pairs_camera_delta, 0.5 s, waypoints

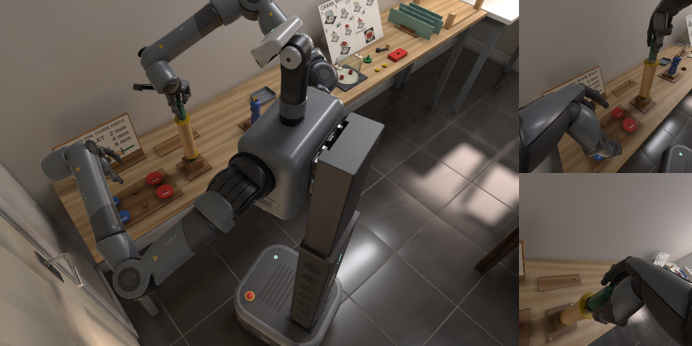R -279 -233 1259, 1 62 78, 11 -78 62, 43, tips 17 17 123, 26 77 124, 6 77 125, -13 40 66. L -442 -9 1133, 43 48 76, 36 68 -63, 46, tips 17 -3 123, 27 -89 125, 6 -44 75, -13 -40 66. Base. Camera 1974, -2 -62 -78

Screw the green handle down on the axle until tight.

R: position x=-3 y=+0 z=-1 rotation rx=-0.7 ry=-36.4 rz=-45.7 grip=-1 thumb thumb_x=+0 thumb_y=+1 thumb_z=+0 index index_x=+0 index_y=-1 index_z=+0 middle middle_x=+0 middle_y=-2 middle_z=+0 ring ring_x=+0 ring_y=+0 ring_z=+0 | L: position x=+0 y=+0 z=+0 rotation rx=+0.0 ry=-0.1 rz=+0.0 grip=+1 thumb thumb_x=+0 thumb_y=+0 thumb_z=+0 index index_x=+0 index_y=+0 index_z=+0 middle middle_x=+0 middle_y=+0 middle_z=+0 ring ring_x=+0 ring_y=+0 ring_z=+0 | base forward=+0 left=+0 turn_left=+0.0
